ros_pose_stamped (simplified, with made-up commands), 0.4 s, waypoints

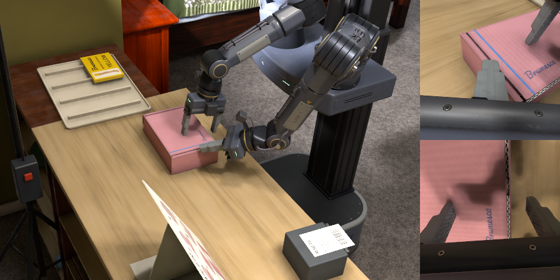R 499 77 785, 18 -1 -98, -98 6 -18, 90. L 534 171 793, 72 -58 -38, -63 -78 0, 0. Base. Camera 1226 1353 1870, -41 -68 -61, -87 49 4
right_pose: {position: {x: 0.4995, y: 0.0767, z: 0.7850}, orientation: {x: -0.683, y: 0.725, z: -0.068, w: 0.062}}
right_gripper: {position: 0.0899}
left_pose: {position: {x: 0.5342, y: 0.1712, z: 0.7929}, orientation: {x: 0.783, y: -0.278, z: 0.524, w: 0.186}}
left_gripper: {position: 0.0000}
base: {forward: 0.0000, left: 0.0000, turn_left: 0.000}

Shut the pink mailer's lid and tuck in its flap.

right_pose: {position: {x: 0.4973, y: 0.0774, z: 0.7764}, orientation: {x: -0.683, y: 0.725, z: -0.065, w: 0.059}}
right_gripper: {position: 0.0896}
left_pose: {position: {x: 0.5337, y: 0.1709, z: 0.7897}, orientation: {x: 0.786, y: -0.278, z: 0.521, w: 0.184}}
base: {forward: -0.0001, left: 0.0000, turn_left: 0.000}
